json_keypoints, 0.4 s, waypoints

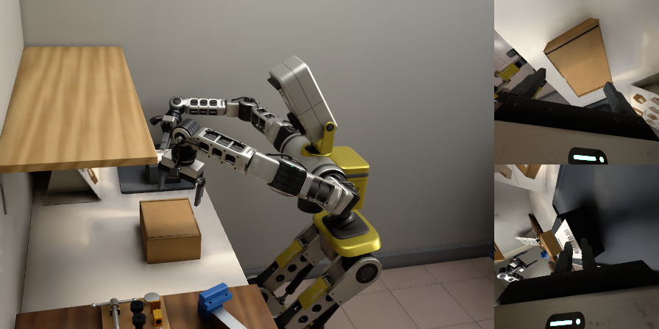R 469 -446 884, 38 73 -57, -27 -51 -82, 17. L 516 134 1006, 4 -21 -98, 76 -63 17, 110. Base. Camera 784 1537 1779, -28 -86 -43, -96 28 7
{"right": {"points": [423.6, -533.7, 952.6, 473.9, -437.0, 899.2, 464.1, -455.6, 868.9]}, "left": {"points": [511.4, 159.7, 1122.8, 565.5, 93.3, 1016.5, 467.3, 175.6, 994.6]}, "base": [0.0, 0.0, 0.000]}

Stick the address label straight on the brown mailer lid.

{"right": {"points": [424.3, -533.9, 959.6, 472.3, -441.4, 899.3, 467.0, -451.5, 882.8]}, "left": {"points": [511.6, 160.0, 1122.1, 565.6, 93.7, 1015.8, 467.3, 175.9, 994.0]}, "base": [-0.1, 0.0, 0.000]}
